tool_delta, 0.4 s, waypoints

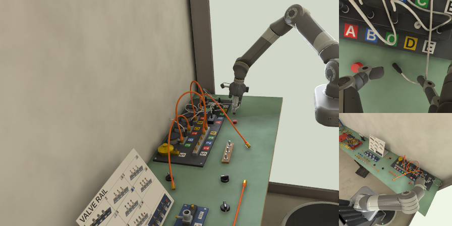R 281 970 1866, -19 98 6, 21 -2 98, 139, tips 0 -36 158, 30 123 158, 0 126 155, -30 68 179. Base. Camera 1019, -6 46 89, 99 12 0

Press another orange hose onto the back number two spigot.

R466495494508500462499t500500500i500503498m500500500r500502499 B500500500
